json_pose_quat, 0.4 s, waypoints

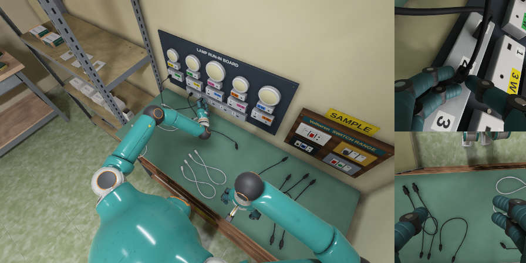R 284 -179 282, 0 0 -100, 0 100 0, 80, tips 0 -49 146, 12 47 146, -12 47 146. L 713 317 139, 77 64 -2, -27 34 90, 7, tips 0 14 144, 12 -15 145, -12 -5 143. Base. Camera 96 -203 1024, 40 38 -83, 61 -79 -7
{"right": {"position": [0.284, -0.179, 0.282], "rotation": [0.001, 0.000, 1.000, 0.000], "gripper": 0.080, "thumb": [0.000, -0.049, 0.146], "index": [0.012, 0.047, 0.146], "middle": [-0.012, 0.047, 0.146]}, "left": {"position": [0.713, 0.317, 0.139], "rotation": [0.431, 0.149, 0.698, 0.553], "gripper": 0.007, "thumb": [0.000, 0.014, 0.144], "index": [0.012, -0.015, 0.145], "middle": [-0.012, -0.005, 0.143]}, "base": [0.000, 0.000, 0.000]}

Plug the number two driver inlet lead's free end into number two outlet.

{"right": {"position": [0.284, -0.178, 0.283], "rotation": [0.002, 0.000, 1.000, 0.000], "index": [0.012, 0.048, 0.146], "middle": [-0.012, 0.048, 0.146]}, "left": {"position": [0.705, 0.309, 0.141], "gripper": 0.025, "thumb": [0.000, 0.020, 0.145], "index": [0.012, -0.020, 0.146], "middle": [-0.012, -0.025, 0.146]}}
